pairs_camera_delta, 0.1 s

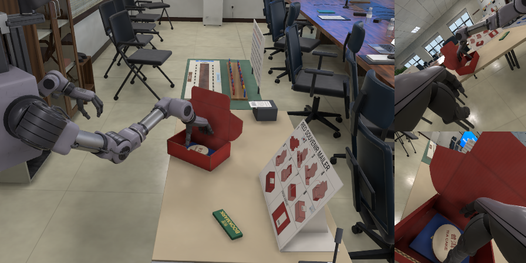R -7 25 1623, 3 85 53, 60 -44 67, 96, tips 16 -12 123, 26 106 124, 5 107 126, -16 106 122, -39 99 105. L -465 -73 1634, 25 85 46, -97 24 8, 32, tips 15 -23 125, 23 -70 125, 5 -70 125, -13 -71 122, -33 -71 109. Base. Camera 1664, 1 -88 -47

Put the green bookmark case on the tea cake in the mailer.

R: position x=+2 y=-18 z=-28 rotation rx=+1.4 ry=+1.0 rz=+0.2 thumb thumb_x=+0 thumb_y=+0 thumb_z=+0 index index_x=+0 index_y=+0 index_z=+0 ring ring_x=+0 ring_y=+0 ring_z=+0 little little_x=-1 little_y=+3 little_z=-2 | L: position x=+0 y=+0 z=+0 grip=+1 thumb thumb_x=+0 thumb_y=+0 thumb_z=+0 index index_x=+0 index_y=+0 index_z=+1 middle middle_x=+0 middle_y=+0 middle_z=+0 ring ring_x=+0 ring_y=+0 ring_z=+0 little little_x=+0 little_y=+0 little_z=+0 | base forward=+0 left=+0 turn_left=+0.0
